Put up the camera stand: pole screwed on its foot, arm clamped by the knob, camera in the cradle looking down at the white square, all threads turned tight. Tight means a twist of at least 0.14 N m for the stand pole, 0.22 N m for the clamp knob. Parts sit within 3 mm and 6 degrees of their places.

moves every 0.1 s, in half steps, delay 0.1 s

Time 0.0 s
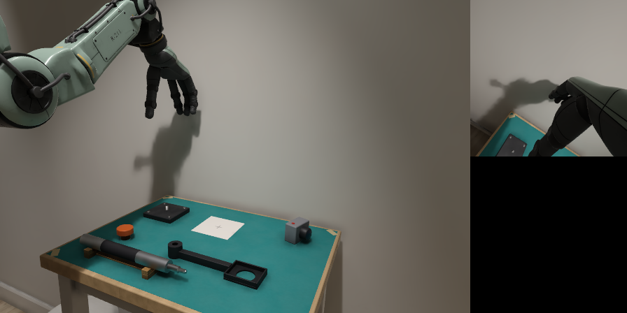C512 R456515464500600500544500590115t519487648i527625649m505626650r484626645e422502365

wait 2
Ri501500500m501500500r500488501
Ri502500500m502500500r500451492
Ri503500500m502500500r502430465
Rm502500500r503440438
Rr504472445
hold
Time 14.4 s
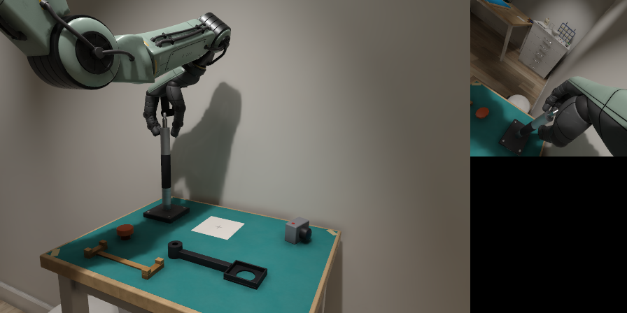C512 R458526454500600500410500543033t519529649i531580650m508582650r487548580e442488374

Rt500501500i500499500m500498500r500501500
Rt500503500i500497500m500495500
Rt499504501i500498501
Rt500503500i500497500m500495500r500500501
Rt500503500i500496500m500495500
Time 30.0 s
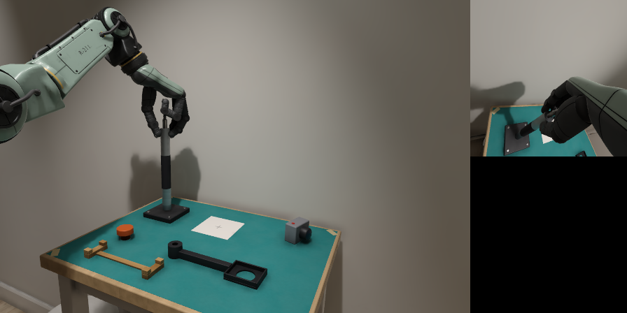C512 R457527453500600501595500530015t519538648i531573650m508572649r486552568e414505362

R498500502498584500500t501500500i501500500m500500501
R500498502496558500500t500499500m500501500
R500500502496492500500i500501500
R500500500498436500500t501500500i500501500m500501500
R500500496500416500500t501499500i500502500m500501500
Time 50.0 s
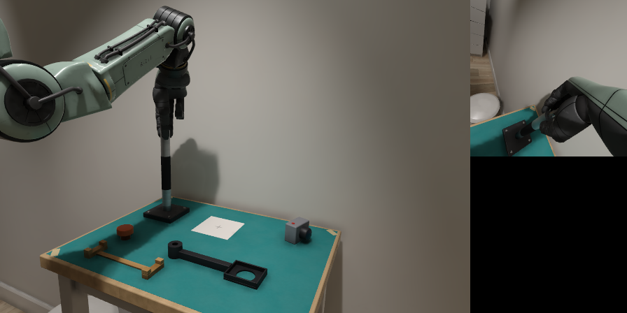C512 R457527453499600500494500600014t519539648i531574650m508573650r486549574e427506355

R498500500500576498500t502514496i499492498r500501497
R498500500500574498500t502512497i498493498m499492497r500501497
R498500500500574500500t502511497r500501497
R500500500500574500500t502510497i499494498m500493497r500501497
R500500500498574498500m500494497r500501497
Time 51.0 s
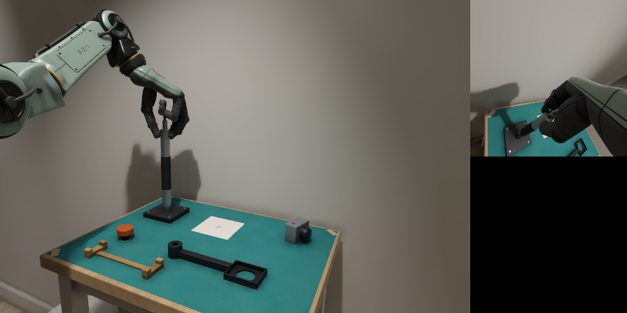C512 R457527453500600501599500517017t519537649i531574650m508573650r486551568e413503365

R500500500498464498500i500501500m500501500
R502500498500428500500t501499499i500501500m500501500
R502498496502420500500t500497500i500504500m500504500
R500498498502420500500t500496500i500504500
R500500502500424500500t500498500
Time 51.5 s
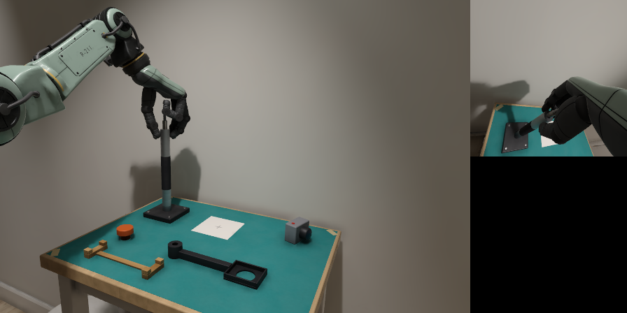C512 R457527453500600500574500567024t520534648i531578650m508577650r486551569e416508355

R502500502500426500500m500502500r500499503
R502500500502428502500r500499506
R502498498502428502500i500499500r500498508
R502498500502426502500t500502500i499497500m500497500r500498508
R502498502502426502500t500504500i499494500m500495500
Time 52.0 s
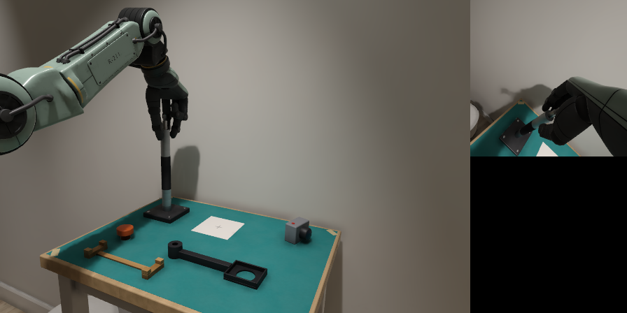C512 R457528453501600500513500599025t520534648i531578650m508578650r486549577e423508353

R502498502502428502500i500494500
R502498502502450502500t499503500i500499500m500495500
R502498500500482502500t499503500m500501500
R500498498500522500500t500502500i499496499m500499500
R498500498500558500500t501512496i499490497m500495497r500501498
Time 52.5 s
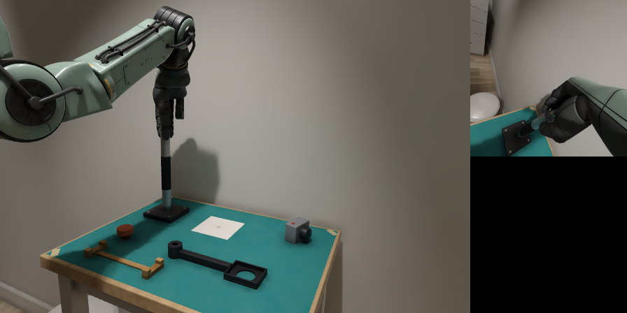C512 R458527453500600500485500599018t519538649i531576650m508574650r486548579e428505356

R498500498500556500500t502518494i498486496m500490496r500500496
R500500500500526500500t503521492i498486495m500489495
R500498500500506500500t504522492i497485495m499488495r500500497
Rt504521493i498487496m499490496r500500497
Rt504516495i498489497m499493497r500500497
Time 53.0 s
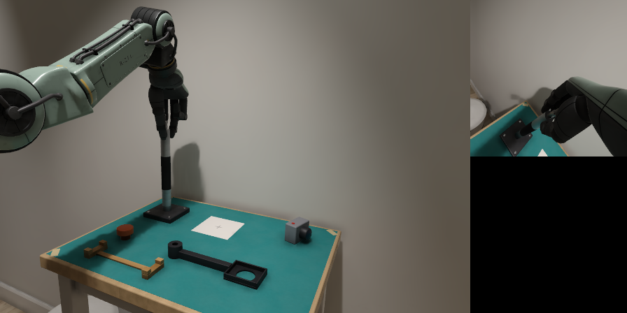C512 R457528453500600500510500599014t519540648i531573650m508572649r486549574e424507353

Rr500501497
Rr500501497
Rr500501497
hold
Rr500501497
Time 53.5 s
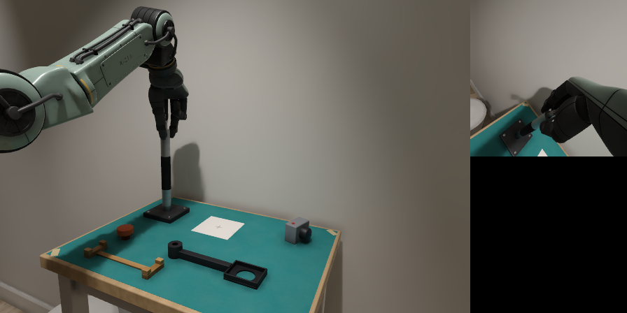C512 R457528453500600500510500599014t519539648i531573650m507572649r486550570e424507353

hold
hold
R498498498500532500500r500501499
R498498498500564500500
R498498498500564498500t504518494i497488496m500493497r500501500
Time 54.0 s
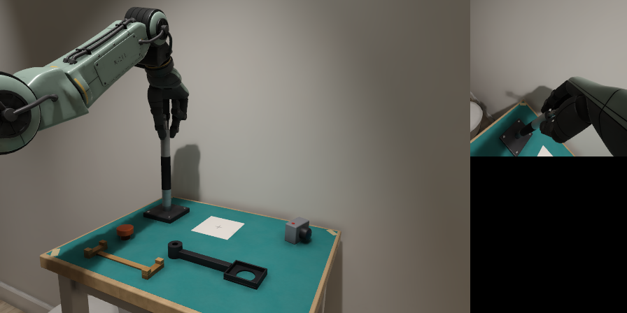C512 R457528453499600500533500594014t519539648i531574650m507572649r486551567e421508352

R498496500500538498500t504521493i497486495m500492497
Rt504524491i497484494m500491496
hold
Rt504520493i498487495m500493497
Rt504516495i498489496m500495498
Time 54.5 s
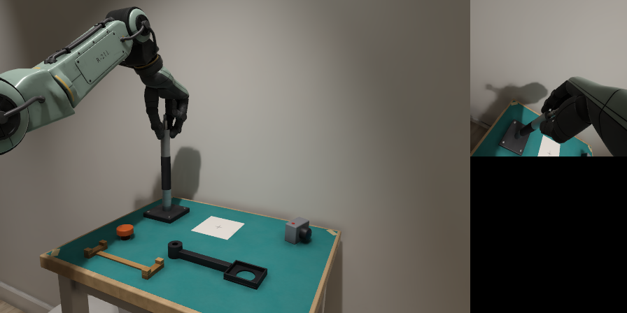C512 R457528453500600500549500587013t519540648i531573650m508571649r486552567e419509352

hold
hold
hold
R498496500500532500500
R498496500500564500500
R498496500500564500500t504519494i497487496m500493497
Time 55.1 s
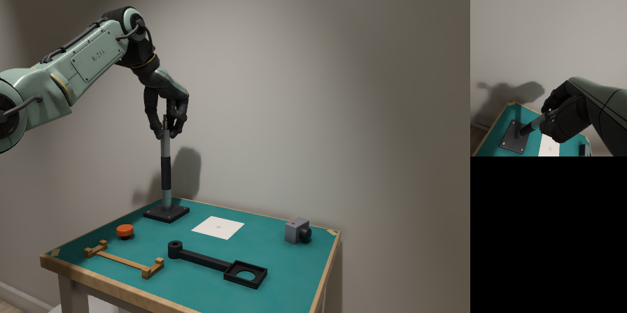C512 R457528453500600500568500574014t519539648i532573650m508572649r486552567e416508354

R498496500500536500500t505521492i497486495m500492496
R500496500500512500500t507524491i497485494m500490495
hold
hold
R498496500500534500500t508524491
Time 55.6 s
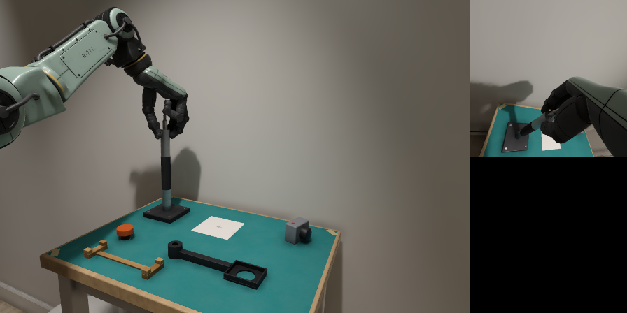C512 R457528453500600500579500562013t518540648i532572650m508572649r486552567e415508356

R498496500500564500500
R498494500500548498500
hold
R500494498t512524491i496486495m499488495
hold
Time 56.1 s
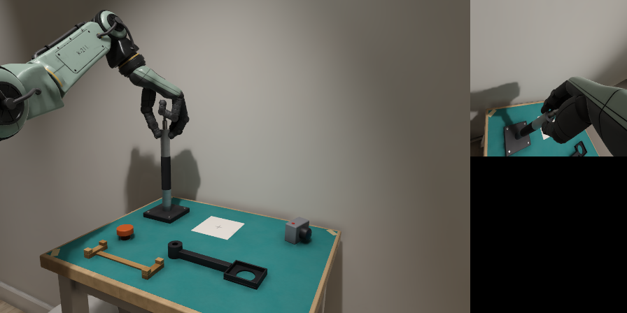C512 R457528453501600501594499535013t516540647i532572649m508573649r486552567e413505361

R500494498500504500500
R500496500500532502500
R500496500500562502500
R500494498498550500500t513524491
hold
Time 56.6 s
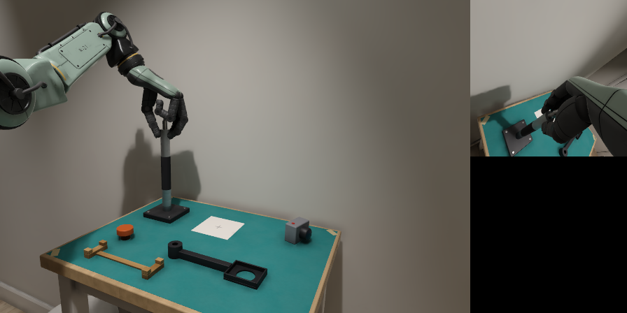C512 R456528454500600500600500505013t515540647i531571650m508574650r486552567e413501368

hold
R500496496500502500500t516524491m499487494
hold
R500496496500504500500
R500496498500522500500
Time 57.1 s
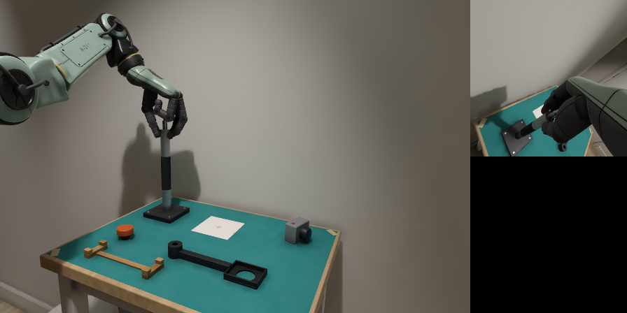C512 R456528454500600500600500504013t515540647i531571650m508573649r486552567e413501368

R500496498500538500500t517525490
R502496498500530500500
R500496496498514500500t507523491m499485494
Rt496514495m499485494
R494494492t488508497i499492497m500489495
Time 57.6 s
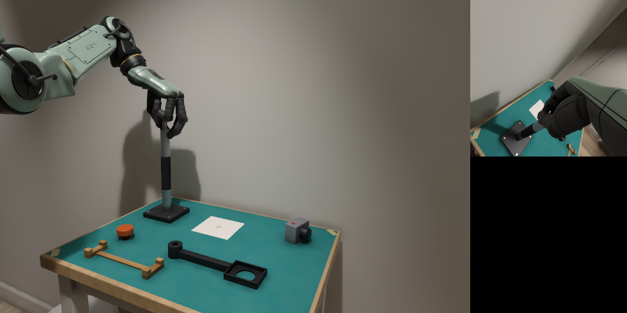C512 R457528454500600500599500484000t535553643i529567648m507571649r486552567e413498374

Rt490508497
Rt490503499i500496498m501494496r500499502
Rt488491503i500504500m501501499r500497507
Rt487482505i501510501m501506500r500499508
Rt486480505i501511502m500506501r500500508
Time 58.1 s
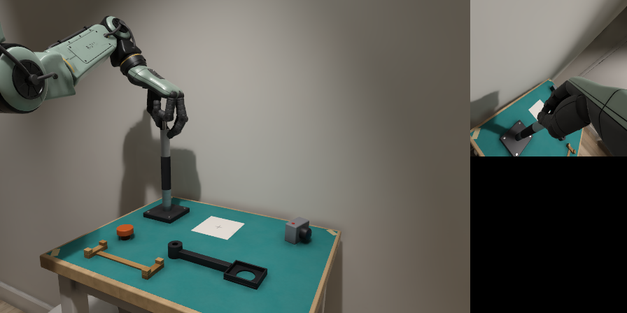C512 R457527454501600500599499484004t533549645i530571648m508574649r486549573e413497374

Rt484479504m500506501r500499506
Rt488488502i500503501m500503501
Rt497498500m500501500
R502502502500496500500t501503500m500499500
R502502500500466500500
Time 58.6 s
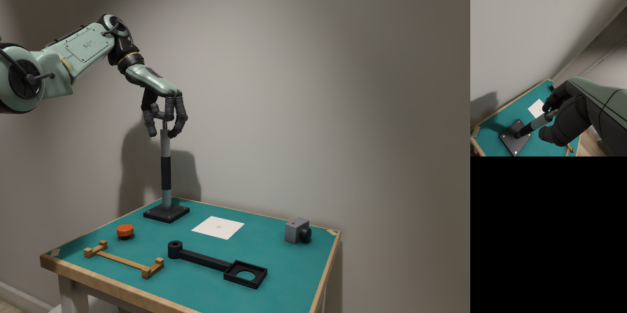C512 R457527453500600500599500485030t517530649i531579650m508580650r486548579e413498373

R500502496500432502500t502503500
R500500494500418502500
R500498496502418500500
R502500498502420500500
R502500500502422500500
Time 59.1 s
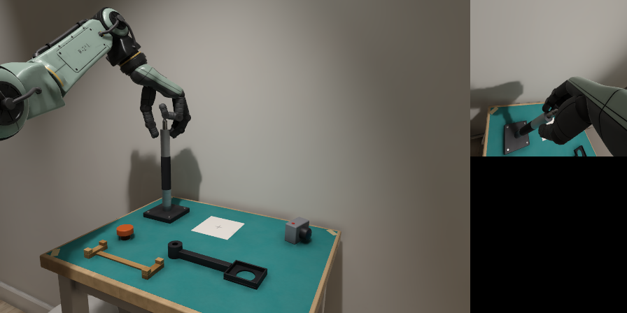C512 R457527453500600499584500554026t519533649i531579650m508579650r486548579e415507358

R500500500502424500500t500502500i500497500m500499500
R500500500502424500500t500505500i500494500m500495500
R502500500502426500500t500505500i500494500
R502500500500440502500t500505500i500493500m500495500
R502500500500468502500t500505500i500498499m500495500
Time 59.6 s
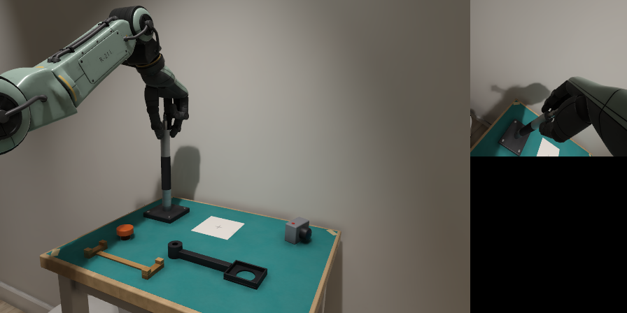C512 R457527453501600500532500595018t519538649i531575651m508574650r486548579e421508353

R500500500502498502500t500503499i499495498m500499499
R496500500500528500500t501514496i498491497m500495498r500500498
R496500500500548500500t502521493i498488496m500492496r500500496
R498498500500554500500t503522492i498487496m499490495
R498498500500548500500t506524491i498486495m499488494r500500496
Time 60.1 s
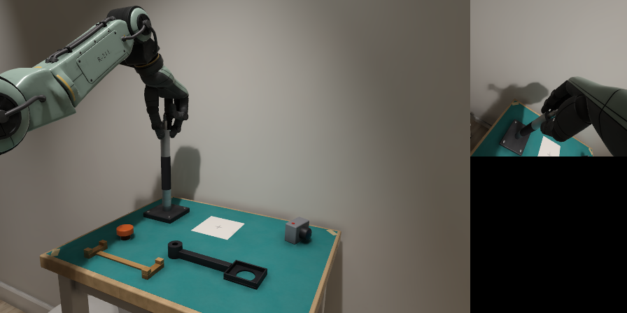C512 R457527453500600500555500584014t516540648i532573650m508574650r486548576e418509353

R500498500500526500500r500500497
Rt510523492i497488496r500500497
Rt511526490i496487495m499487494r500501497
Rr500501497
R500498500500498498500t507516495i498492497m500492497r500500499
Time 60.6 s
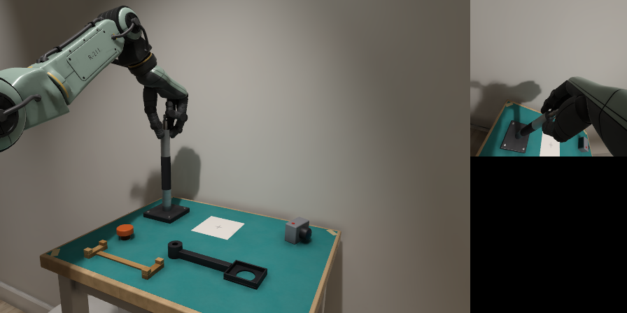C512 R457527453500600500564500577012t514541648i532572650m507573649r486549571e417508354

R500498500500494500500t501503500i500498500m501499500r500499501
R500498498500492500500t500499500i501500500m501501500r500499502
Ri500501500m500501500
R500490500t500500499
R500466500t500499500i500501500m500501500
